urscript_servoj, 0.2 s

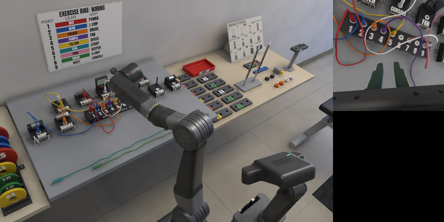R joints -11 18 68 -11 72 -11, 603 -3 155, 39 -10 -91, 34 -91 25, 21. Torso joints 220. Base. Camera -215 483 974, 54 -50 -68, -60 -79 12
servoj([-0.1841, 0.3215, 1.1853, -0.1847, 1.2552, -0.1908])
rq_move(205)
set_torso([0.220])
set_base([0.000, 0.000, 0.0000])

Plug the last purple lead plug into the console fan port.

servoj([-0.1189, 0.3260, 1.1810, -0.2212, 1.3727, -0.4235])
set_base([0.000, 0.000, 0.0002])
